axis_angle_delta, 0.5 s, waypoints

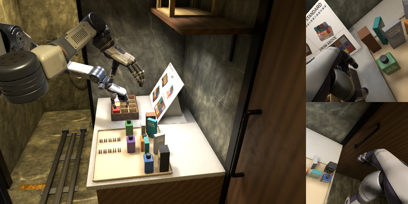R 587 91 447, 0 0 -100, 100 0 0, 96, tips 15 -12 123, 21 106 124, 4 106 125, -13 107 122, -28 104 102. L 485 423 151, 4 1 -100, -97 -25 -4, 33, tips 15 -14 124, 15 -79 125, 6 -43 74, -10 -40 66, -21 -39 60. Base. Camera 743 -685 772, -6 88 -47, 100 8 1

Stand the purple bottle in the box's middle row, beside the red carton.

right position: 0.0 0.0 0.0; rotation: 0.97 -0.13 0.20 0.1
left position: 8.0 -19.1 -1.6; rotation: -0.29 0.96 0.05 3.4; thumb: 0.0 0.0 0.0; index: 0.1 0.0 0.0; middle: 0.0 0.0 0.0; ring: 0.0 0.0 0.0; little: 0.0 0.0 0.0
base: 0.0 0.0 0.0
